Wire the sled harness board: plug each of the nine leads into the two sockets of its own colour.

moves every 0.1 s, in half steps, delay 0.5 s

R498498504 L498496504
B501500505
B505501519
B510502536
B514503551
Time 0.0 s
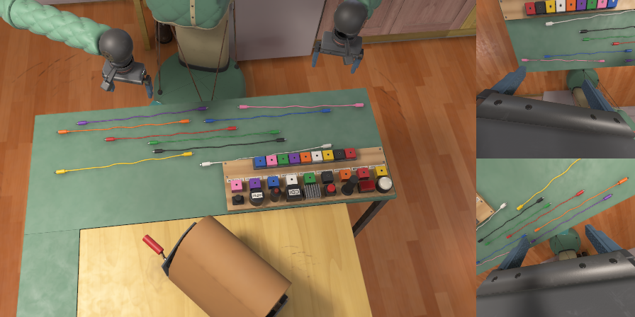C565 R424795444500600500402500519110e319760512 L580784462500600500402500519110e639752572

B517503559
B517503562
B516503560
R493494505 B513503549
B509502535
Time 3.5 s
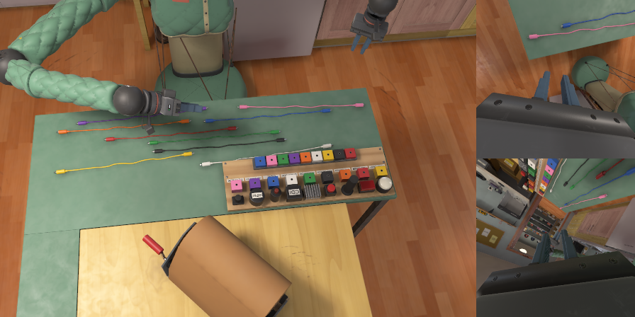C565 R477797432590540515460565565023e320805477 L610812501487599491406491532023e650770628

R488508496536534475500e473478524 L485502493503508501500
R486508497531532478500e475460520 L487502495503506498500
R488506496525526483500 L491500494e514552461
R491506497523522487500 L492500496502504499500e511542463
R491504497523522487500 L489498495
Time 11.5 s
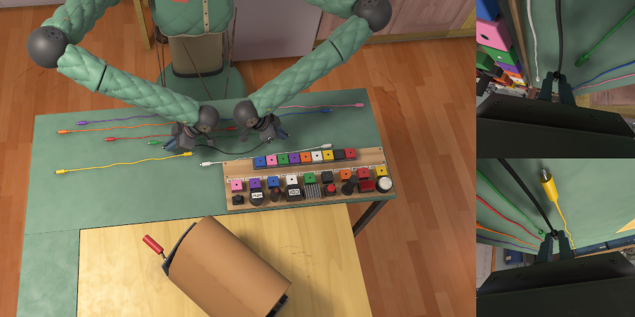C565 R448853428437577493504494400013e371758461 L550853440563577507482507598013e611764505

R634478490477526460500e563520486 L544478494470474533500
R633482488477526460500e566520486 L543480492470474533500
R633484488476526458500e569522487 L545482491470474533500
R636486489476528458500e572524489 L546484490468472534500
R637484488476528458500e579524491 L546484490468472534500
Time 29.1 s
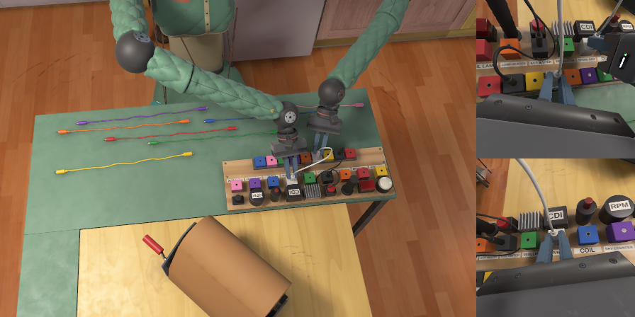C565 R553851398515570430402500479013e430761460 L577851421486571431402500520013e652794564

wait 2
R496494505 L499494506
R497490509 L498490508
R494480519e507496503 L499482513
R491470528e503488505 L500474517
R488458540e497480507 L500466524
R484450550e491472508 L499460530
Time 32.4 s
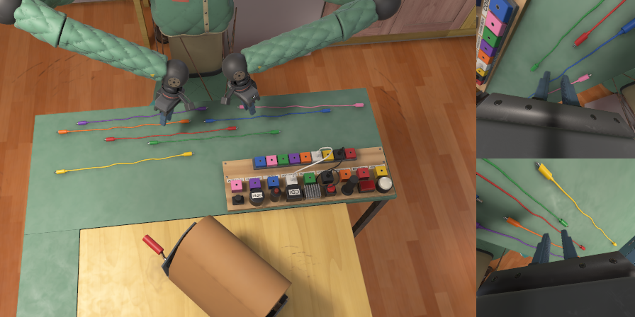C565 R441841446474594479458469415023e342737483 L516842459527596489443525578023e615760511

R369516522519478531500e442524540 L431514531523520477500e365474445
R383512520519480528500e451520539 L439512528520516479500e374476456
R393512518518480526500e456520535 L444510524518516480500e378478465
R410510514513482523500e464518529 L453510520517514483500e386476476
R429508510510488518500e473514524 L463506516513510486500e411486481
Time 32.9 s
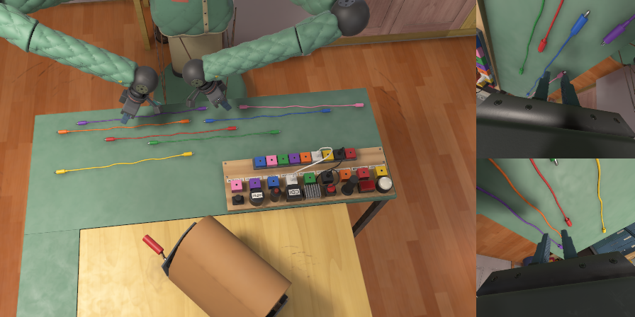C565 R405846451453587488486479403023e318751492 L496846466548588502463518591023e586755490

R445504509509490513500 L472506512510508490500e437506483
R461502507507492510500 L481504508507506493500
R479500505503496508500 L490500507
R491498504 L496498505502502499500
R497498502501500502500 L499498503
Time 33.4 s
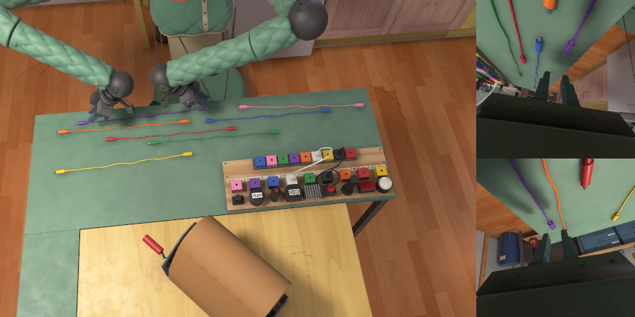C565 R374851456436576490508494401023e304756504 L480850473565575509481505598023e554746480

hold
hold
hold
hold
hold
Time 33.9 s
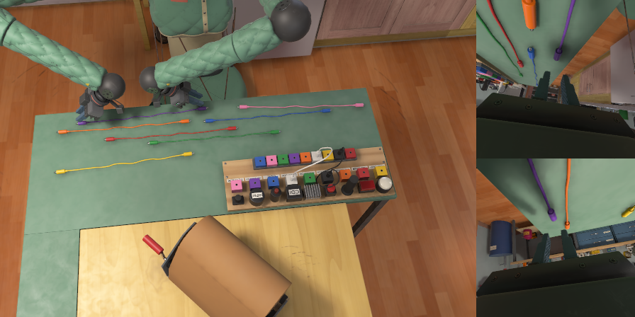C565 R365852457431571490513499401023e299758509 L475851475570570510486500599023e544747478

R504496502
R507496503 L504498502
hold
R504496502 L504498502
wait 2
R501506502500498500496 L500510500500498500500
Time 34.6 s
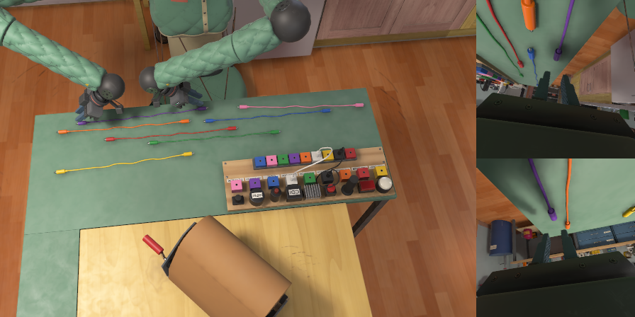C565 R364852457430571491513500401023e299758509 L474851475570570510486500599023e544747478

R500518500498496501500 L502524499
R502534499e504532478 L503540498
R503542501500498500500e498550477 L503548498
R501540502e502544479 L502542499
R501526502e506524484 L501526502
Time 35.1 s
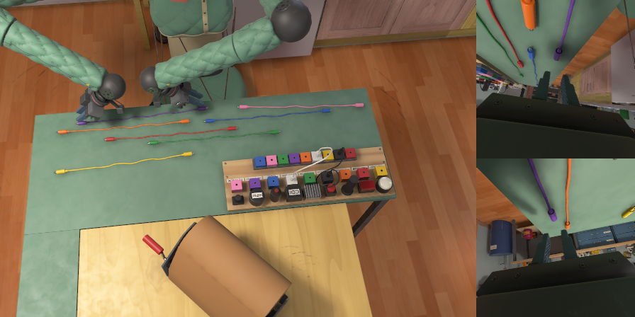C565 R365852457430571490514500401023e300758508 L475851475570570510486500599023e544747478

R502508503e506510488 L501510504498498501500
R502498503e504506492
hold
R501498502500500500481 L503498501500500500477
hold
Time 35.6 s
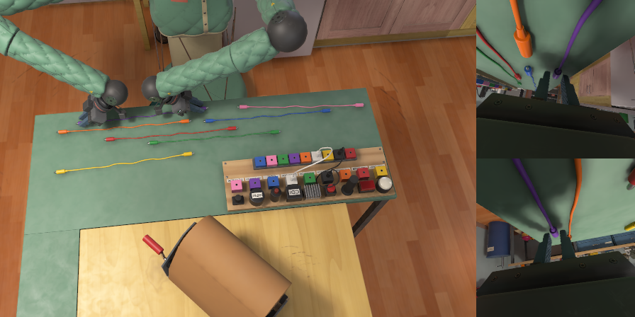C565 R365862457430571489516500401019e299765505 L475862473570570511485500599023e542753474

hold
hold
hold
hold
hold
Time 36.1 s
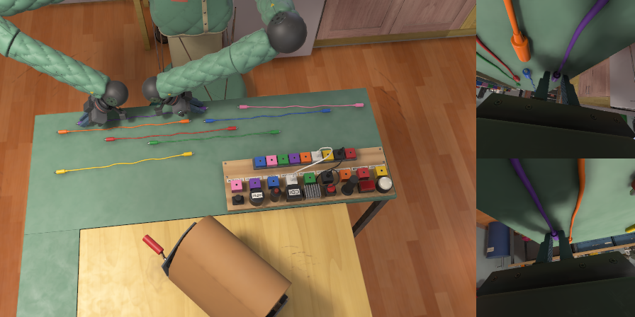C565 R365863457430571489516500401013e299766504 L475863474570570511484500599023e542754474

hold
R501494502 L499494503
R504488502 L501488502
R510476500 L503478501499500503500
R519466499496502498500 L507468500498498504500
R532456500495506493500 L515458497495496506500
R544450496493508490500 L520450494491494508500e538472520
R558442492491512487500 L529442490488490511500e551466528
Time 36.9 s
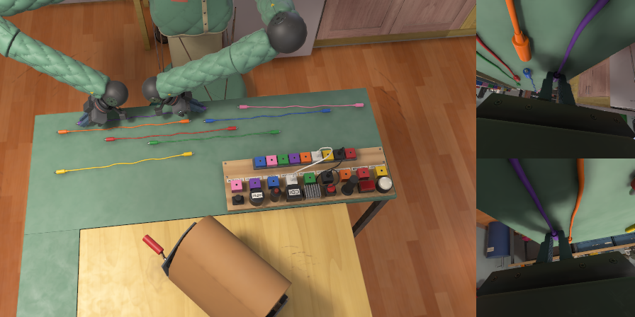C565 R365863457430571489516500401012e299766504 L475862474570570511484500599012e542754474

R572436489489514484500 L537436487487488514500e566466535
R587432486486516480500e541466472 L546432483485486517500e583468542
R596432484485518479500e546464468 L552432481482486520500e591472547
R610432483483522475500e553466464 L560434478479482522500e601476554
R613440480482522474500e551472462 L560440478479482522500
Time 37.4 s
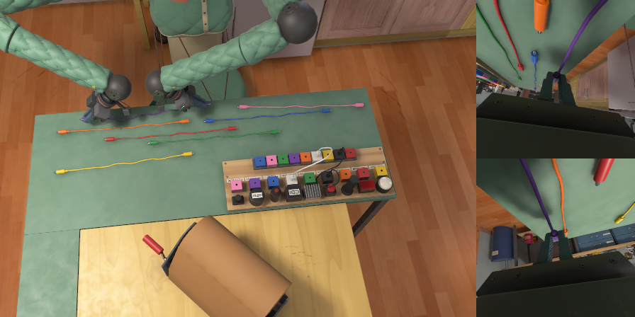C565 R373853456434574489511495401012e301762504 L478853472566575510481504598012e549748478

R616444478481522472500e556474461 L563444476477482523500
R616448478481524469500e560478461 L565448474477480523500
R622452476480524468500e562480460 L568450472477480526500
R622458476480524470500e564482458 L568456472475480524500
R624462475478524469500e568486458 L571460473475480524500
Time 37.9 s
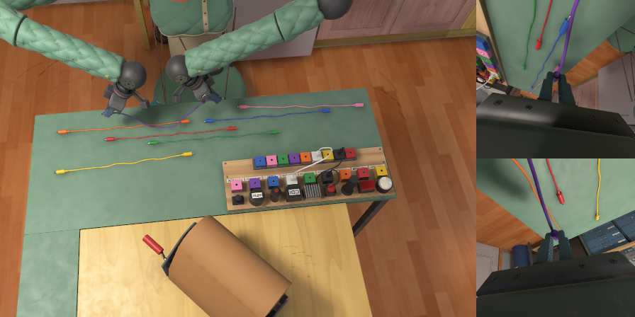C565 R398835451448585488491481402012e311752498 L491836466550586505465515593012e573738492

R627464476478524469500e571488458 L568466472477480526500
R628468474478524469500e575490458 L570468471475480527500
R627474473478524469500e578494458 L572472470474480525500
R627478473477526467500e581496459 L572476470474480525500
R629480472477526467500e585498458 L570480468473478528500
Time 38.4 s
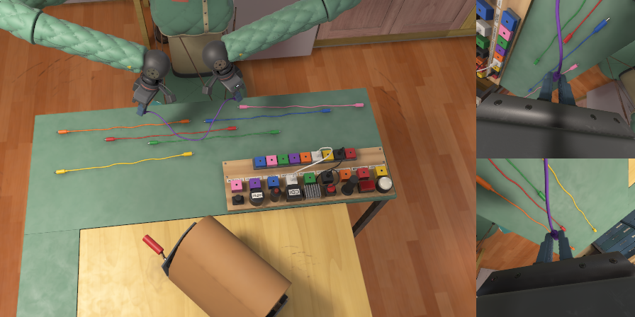C565 R430823444469593481463470412012e327745488 L509823459530595492445524580012e601737511

R626486471477524467500e586502460 L570486468475478527500
R624490468477524467500e590506462 L570490468474480525500
R622498462477526467500e595512461 L568496465474478525500
R615506459477526470500e595520461 L563504464474480525500
R608518452477524470500e592528461 L555514460475480524500
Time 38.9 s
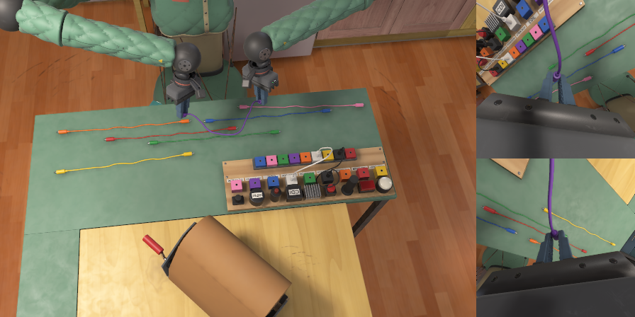C565 R465816437490594467435469431012e347740479 L529816450509596474425524562012e626747533

R593528445480522470500e583538462 L548526457477482523500
R579540435482520474500e576548462 L539538454480484521500
R568552429482518478500e573558462 L530548452481486518500
R552558428485514481500e561564465 L520556452484488516500
R538564428486512483500e550568467 L513562455486488515500
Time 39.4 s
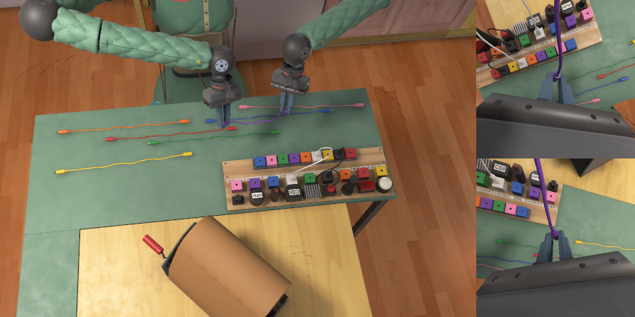C565 R498816427505586450414479454012e370740470 L547816440493587452410515541012e642762551

R525564434488510486500e541566472 L506560459488490511500
R515558444490508490500e535560476 L501554466491494508500
R505548455493506493500e528554481 L498546477495496506500
R503540466495504496500e523548484 L496538483495496503500
R501528477496502498500e521538488 L496526488
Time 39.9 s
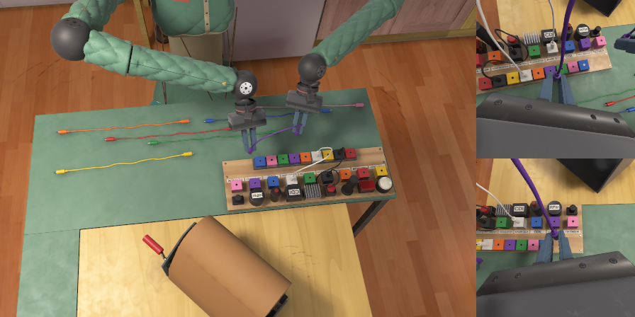C565 R518829409513576437404493472012e389750461 L557829427486577437404504526012e647774556

R499520488e516528491 L497520492498498501500
R497510495 L497510499
R497504499 L497502502
hold
hold
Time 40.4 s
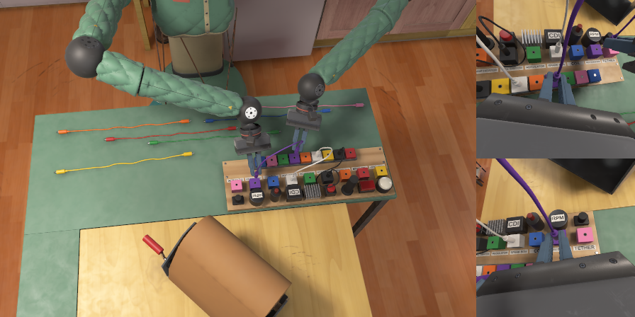C565 R523843396515571431402499478012e396763456 L557843419485571432402499521012e647781552

L498498501
hold
hold
hold
R494496502 L495496503
L492494503
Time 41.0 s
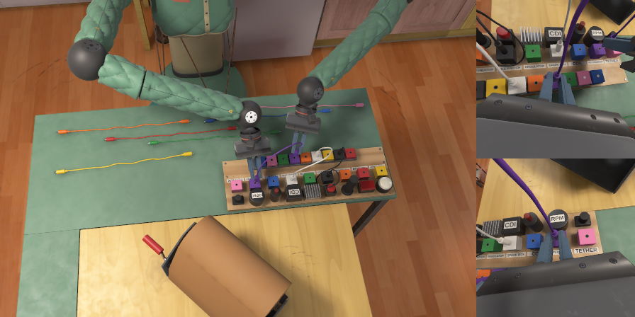C565 R523846395515571431402499478012e396765456 L557845418485571431402499520012e646782550

R494496502
hold
hold
hold
R498504501499500498500 L499504503499500498500
R499510498498500497500 L501512502496500498500
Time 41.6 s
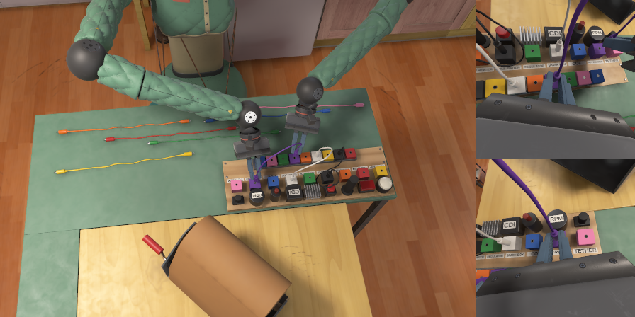C565 R522846395515571431402499478012e396765456 L557845418485571431402499520012e646782550

R499512498 L501514502
R498512501 L498512501
R498516501 L498514501
R498518501e520520494 L498520501
R499524498500500500500 L499526498
R501528497 L501528497
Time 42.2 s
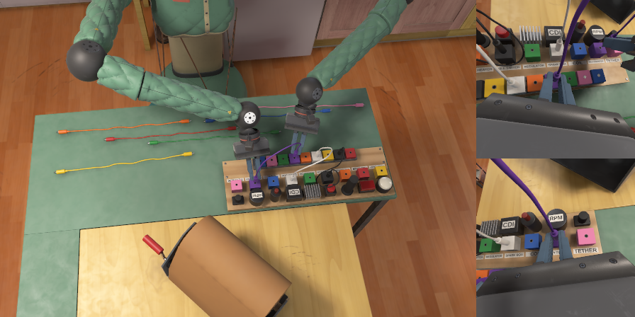C565 R522847395515570430402499478012e396766455 L557847418485570430402500520012e646783550

R501526497 L499524496
hold
R499514498 L501514497
R500508500 L500508500
R498502501 L498502501
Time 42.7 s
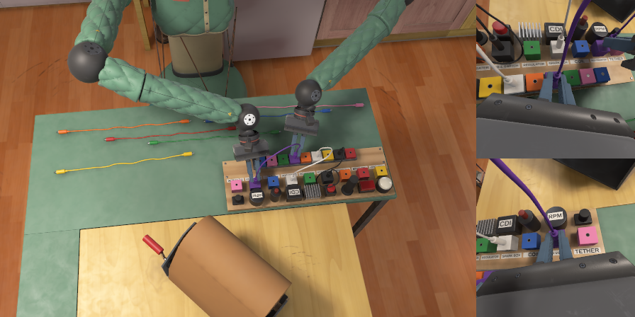C565 R522850394516569429402500478012e396768455 L557850418485569429402500520012e647785550

R498496501 L498496501
R497496502
hold
L499496503
hold
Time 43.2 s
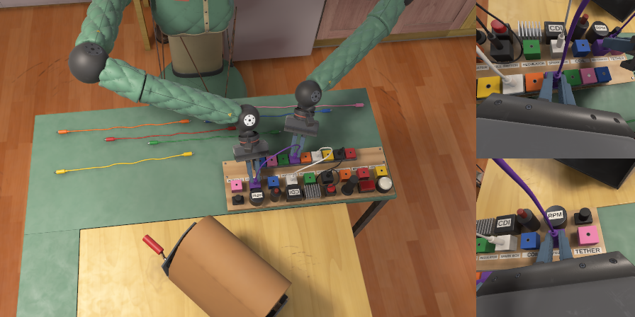C565 R522851394516568429402500478013e397769454 L557851418485569429402500521012e647786549

R499496503500500500511 L499496503502500499511
hold
hold
R497496502
hold
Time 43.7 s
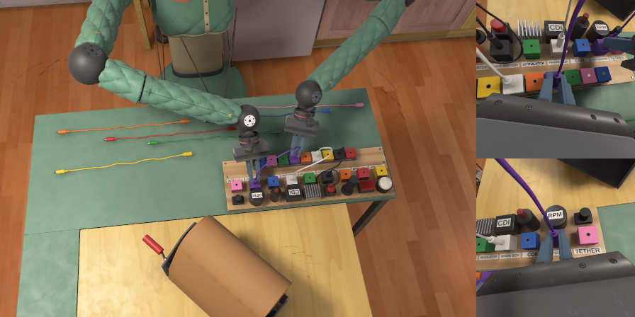C565 R522851394515569430402500478013e396769455 L557851418485570430402499521012e647785550

hold
hold
hold
R499494506 L498494504
R497490509 L498490508
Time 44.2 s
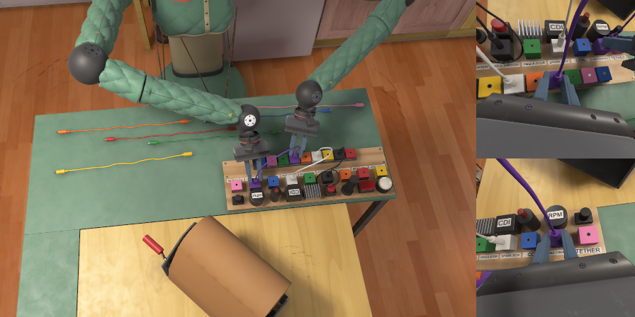C565 R522851394515569430402499478024e396769455 L557851418485570431402500521023e647785550

R494482516e506494501 L499482513
R492472527e502486503 L500476517
R491458540e497478507 L500466524
R487450548 L499462530e504490517
R484444562502498503500 L501456533502502496500
R480440570505496507500 L502456538505504494500
